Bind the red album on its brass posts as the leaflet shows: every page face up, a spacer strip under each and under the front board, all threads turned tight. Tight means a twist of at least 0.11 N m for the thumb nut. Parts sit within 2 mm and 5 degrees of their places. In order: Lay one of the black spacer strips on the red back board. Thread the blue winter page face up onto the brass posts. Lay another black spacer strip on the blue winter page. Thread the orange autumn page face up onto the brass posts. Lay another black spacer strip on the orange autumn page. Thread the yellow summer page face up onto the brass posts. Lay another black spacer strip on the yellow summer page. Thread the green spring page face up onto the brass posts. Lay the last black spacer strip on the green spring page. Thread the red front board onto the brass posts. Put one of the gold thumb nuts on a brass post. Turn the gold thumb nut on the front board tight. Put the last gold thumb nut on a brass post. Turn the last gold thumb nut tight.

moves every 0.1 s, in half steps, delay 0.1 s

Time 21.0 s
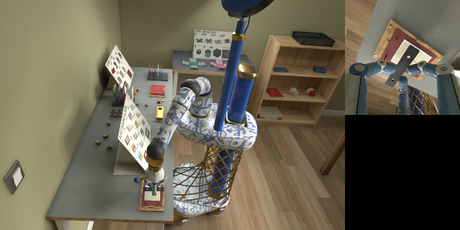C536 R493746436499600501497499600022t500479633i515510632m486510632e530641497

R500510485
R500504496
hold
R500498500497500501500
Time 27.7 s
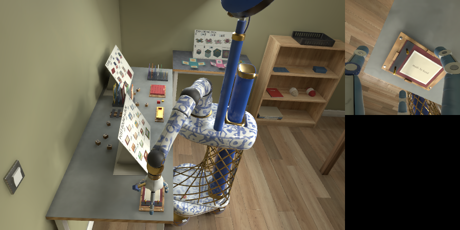C536 R492749429495600498499502600142t500419647i568539647m432539647e531649493

R501498503500498500500t500505500i498499500m502499500
R501490513500496500500t500511500i492495500m508495500
R503478528497492501500t500512500i490494500m511494500
R507464549494488504500t500510500i491495500m510494500
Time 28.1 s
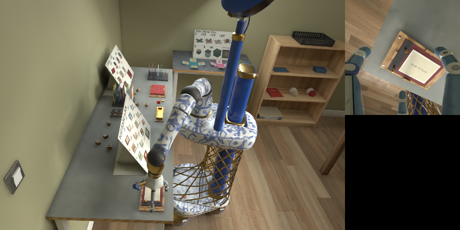C536 R492748431495600497496503600132t500426647i564537647m436537647e531647494

R509454568493484506500t500507500i491495500m510494500
R510450585490480507500t500505500i491494500m510494500
R509450598490478507500t500504500i491494500m510494500
R507452604490476507500t500506500i491495500m510494500
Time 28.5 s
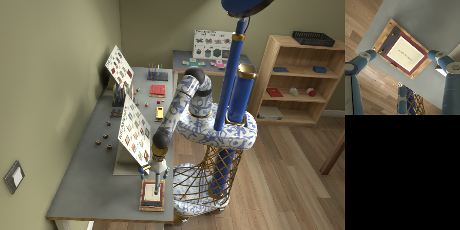C536 R494738446491599489483509598107t500436647i553531647m449530647e534627504

R504456605492476508500t500507500i490495500m510494500
R498462604492478508500t500508500i490495500m510494500
R492464606494478508500t500508500i490494500m510494500
R483468606496480509500t500509500i490494500m510494500
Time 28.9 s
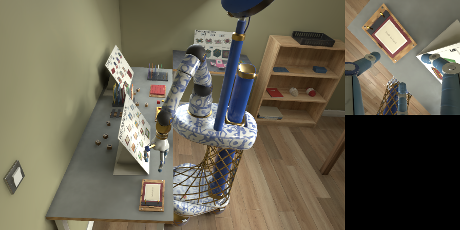C536 R494729469487597480465515593084t500444647i542524647m460523647e535609523

R479472607499480508500t500509500i490494500m511494500
R474474604501480507500t500509500i489494500m511494500
R469474604503480508500t500511500i489493500m511494500
R467476604505482509500t500513499i489493499m511494499
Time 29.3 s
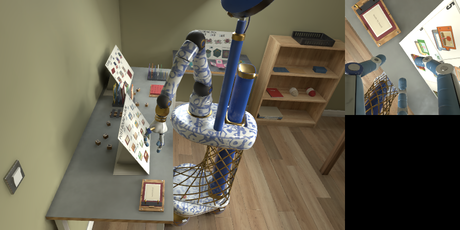C536 R490722492483596476450513586057t500456647i530517647m473516647e535600542

R467476604506484507500t500513499i489493499m505497499
R468476602508484508500t500513500i495497500m505497500
R470476603510484507500t500512500i496498500m504498500
R472476603512486507500t500506500i499500500m501500500
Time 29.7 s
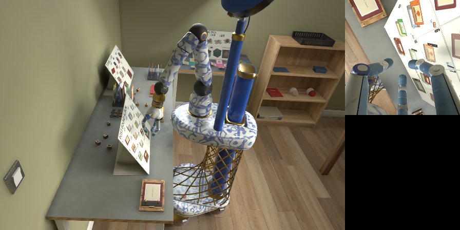C536 R483717515480595478439505579032t500472647i519511647m481511647e538595557

R474474604515486506500t500503499i492496498m506496498
R477474606516488507500t500503500i498499500m501499500
R477474606517488505500t500502499i499499499m501499499
R477474606518488504500t500505499i498498499m503498499
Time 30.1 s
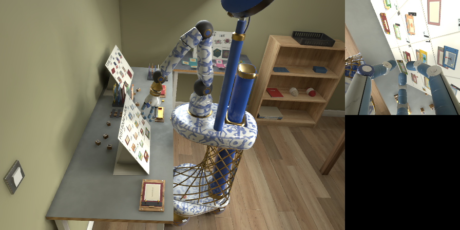C536 R478712538476596485431494572022t500478646i515509646m485509646e546593565

R475476605520488504500t500501500i501500500m499500500
R473478606520488504500t500503499i496498499m503498499
R470480607519488502500
R466482607519488502500t500500501i501501501m499501501
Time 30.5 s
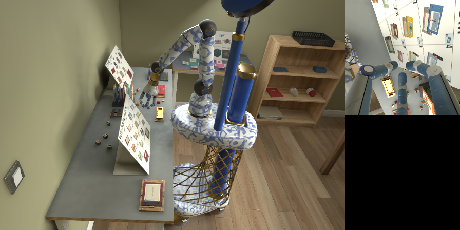C536 R473707561474597495425483564017t500481646i513507645m486508645e550592568

R462484606520488500500i504502502m497502502
R459488602518488499500
R453494602517486497500
R447498601515486496500i501501500
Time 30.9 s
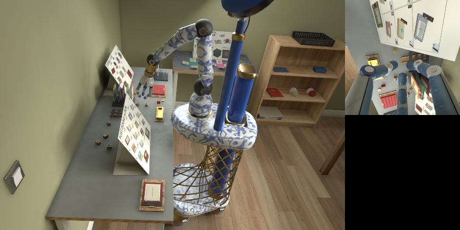C536 R466704584475597505419476553021t500481647i516509647m484509647e546593570

R443500599513486495500
R439502598513484495500
R436504594511484494500
R435508592510484493500
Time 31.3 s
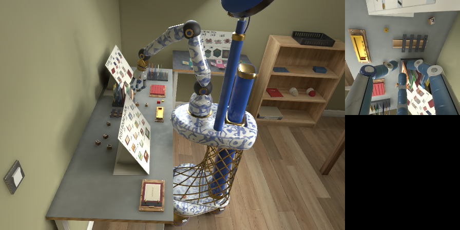C536 R454704606479597511412476541022t500481647i516510647m484509647e531596573

R432510590507482494500
R430512589505482493500
R429514591505480493500
R429516587502480495500
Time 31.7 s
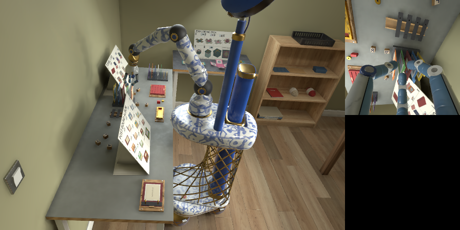C536 R440706626483598512406481528022t500481647i517510647m484509647e514605581

R429520587502480496500
R431526587502478496500
R433532586502478496500
R444534578501480498500
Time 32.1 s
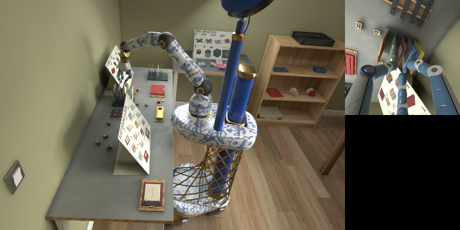C536 R425711644487599510402486512022t500481647i517510647m484509647e500620594

R453532567500482500500
R468524547499488502500
R481518529501492503500
R490510513
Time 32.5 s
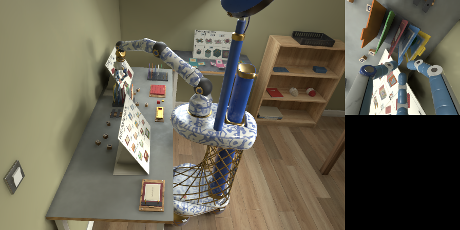C536 R417717657487599508401487501022t500481647i517510647m484509647e491639606

R496504505
hold
R500500500500500500500
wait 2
R501512498502500501500
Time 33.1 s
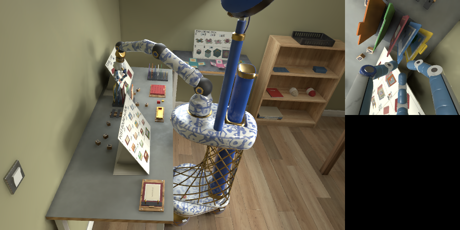C536 R416718658486599509401486500022t500481647i517510647m484509647e491641607

R502526496503500503500
R502530496
R501528498502500501500
R498524499
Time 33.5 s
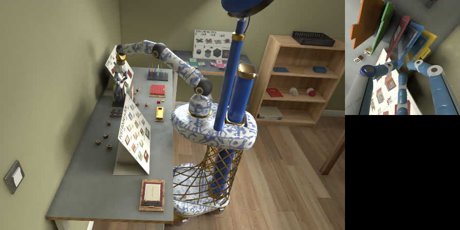C536 R416723658485598510401485499022t500481647i517510647m484509647e491641607

R500520500
R500510500
hold
hold
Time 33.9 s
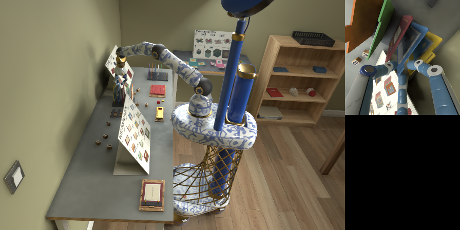C536 R416727658485598510401485499022t500481647i517510647m484509647e490642607

Rt500503500i498499500m503499500
Rt500506500i496497500m505497500
hold
Rt500506500i495497500m505497500
Rt500506500i495498500m505497500
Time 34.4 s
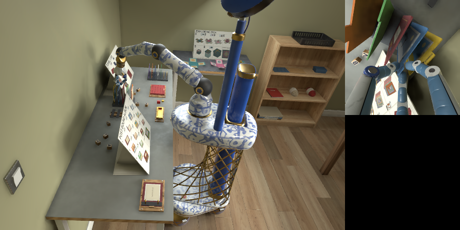C536 R416727658485598510401485499012t500486647i513507647m488507647e490642607

Rt500506500i495498500m505497500
Ri495497500m505497500
Rt500500499i495497499m506496499
Ri494496499
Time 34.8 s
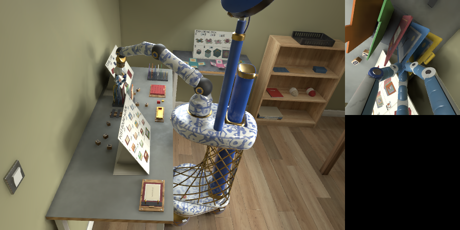C536 R416726658485598510401485499004t500490648i509506648m492506648e490642607

Rt500509496i493495495m508494494
Rt500515493i486492490m515491489
Rt500519490i482489485m520488484
Ri482489487m519488486
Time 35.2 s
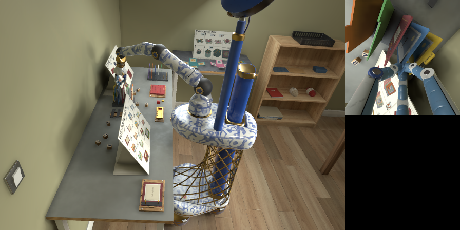C536 R416727658485598510401485499000t500492647i506504646m495504647e490642607

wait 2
R500498500
R500492500
R500488500
R501488498
R501488498
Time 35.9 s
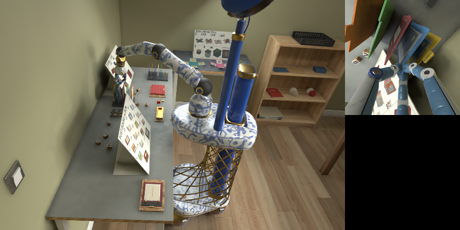C536 R416725658485598510401485499000t500492647i506505646m495504647e490642607

R500488500
R502488501
R502488501
R500492500
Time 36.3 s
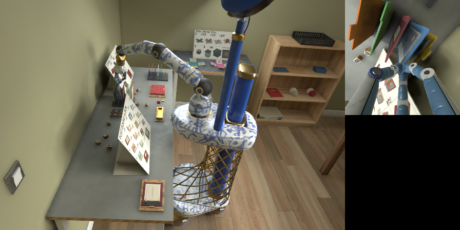C536 R416723658485598510401485499000t500492647i506505646m495504647e491641606

hold
hold
R500486491498500499500
R500474480497500497500t500521488i478486482m523485481
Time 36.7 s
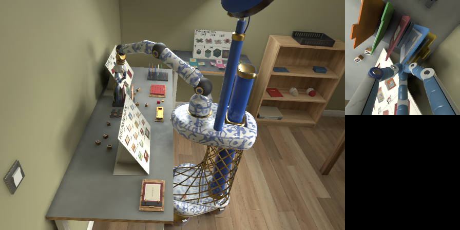C536 R416722658485598510401485499000t500492647i506505646m495504647e491640606

R500470461496502494500t500522486i476485480m525484479
R499470443495502491500
R504472427493504486500
R508472418492506483500
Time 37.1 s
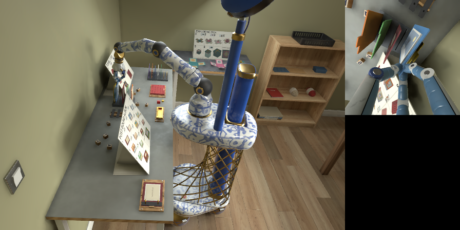C536 R416716649489599508401489501000t500493646i506505646m495505647e491637602

R515474417491506481500
R521478422491506481500
R537478427493508477500
R554474432494508473500
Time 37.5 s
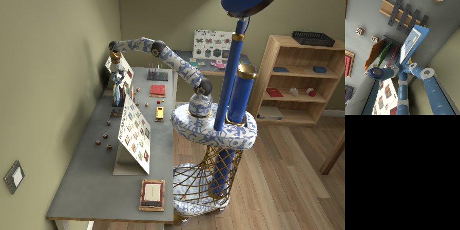C536 R419711632502600502400502505000t500493646i506505646m495505647e490633594

R574470445496510470500
R590472459499512467500
R601474470499512467500
R604476472499514467500
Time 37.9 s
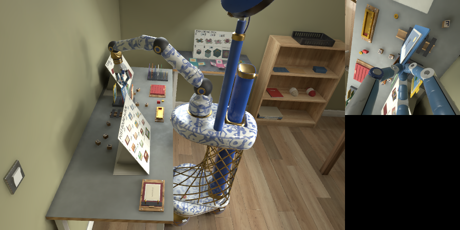C536 R435705619522598499403522513000t500493646i506505646m495505647e493625587

R601482464497516468500
R594488450493518471500
R581494435492522473500
R571500420489522475500
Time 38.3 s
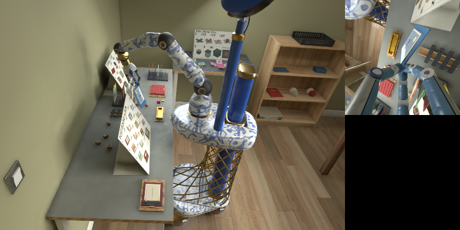C536 R457701611542591493412542523000t500493646i506505646m495505647e500616583

R558504410486522478500
R549506404485524480500
R542510400486526483500
R536514398485524485500
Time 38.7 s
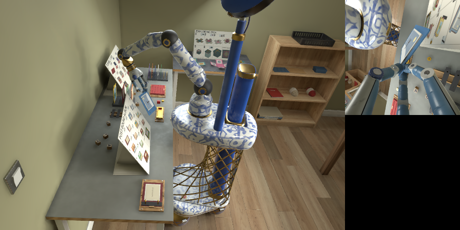C536 R470702591552582478425557532000t500493646i506505646m495505647e504612579

R534516399484524486500
R530516397482526486500
R530518397482526487500
R530520397483526488500
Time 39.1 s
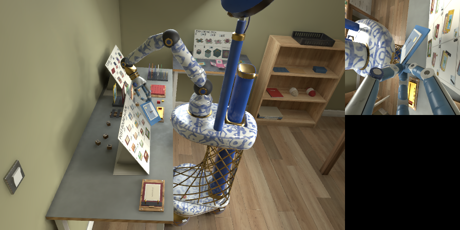C536 R478705568555573459438568538000t500493646i506505646m495505647e506610575

R532522398483526488500
R530524397483528488500
R529526399483528488500
R529526399483526490500
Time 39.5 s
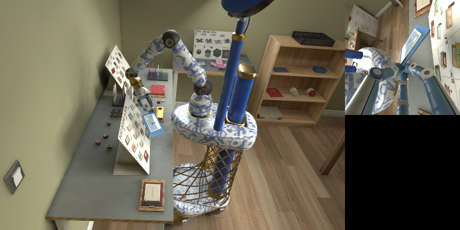C536 R484710545551562441452578540000t500493646i506505646m495505647e505610572

R528530398483526490500
R527532400485528489500
R527534400485528489500
R527538400483526490500
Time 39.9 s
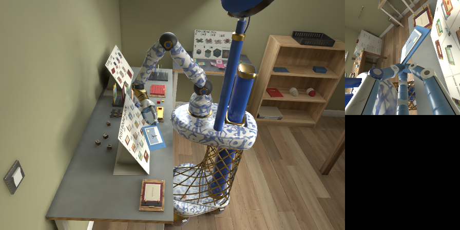C536 R490716522544550425466586538000t500493646i506505646m495505647e502613569

R524542401483526490500
R523542403483528490500e453554477
R521546402483528488500
R519550403485526489500
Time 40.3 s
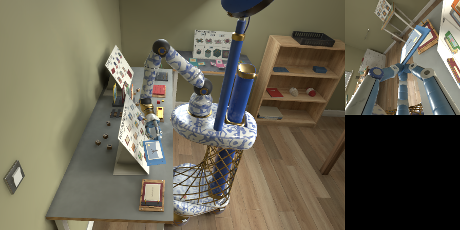C536 R496724500533537413480593532000t500493646i506505646m495505647e493623565

R516554404484526491500
R512554409484526491500
R510552419486524492500
R506548433488522492500
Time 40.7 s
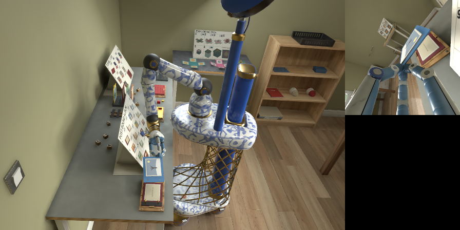C536 R499735479519524405493597523000t500493646i506505646m495505647e481642559

R502536451492516494500
R500526470495510496500
R502512486496506498500
hold
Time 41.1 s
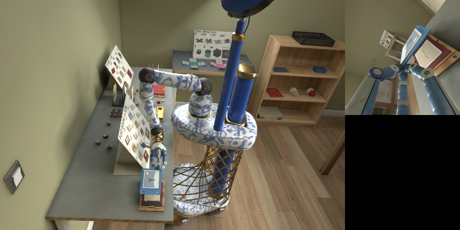C536 R500743467510516402500599516000t500493646i506505646m495505647e476657553

hold
hold
R503506497502500501500
R510510493
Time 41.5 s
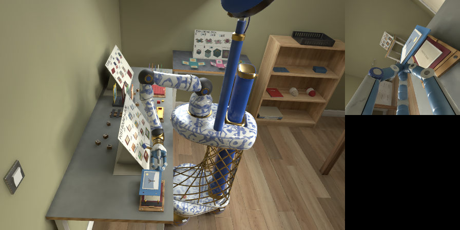C536 R500743466509515402500599515000t500493646i506505646m495505647e476659553

R510512491504498502500
R510510493
hold
hold
